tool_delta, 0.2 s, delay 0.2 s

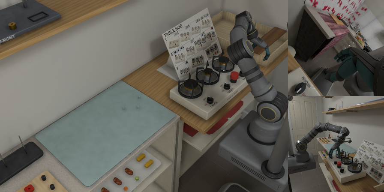R 559 936 1342, 2 100 1, 84 -1 -55, 52, tips 13 7 104, 18 71 105, 3 71 105. Base. Camera 1159, -2 66 75, 100 3 0

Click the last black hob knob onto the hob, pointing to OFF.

done
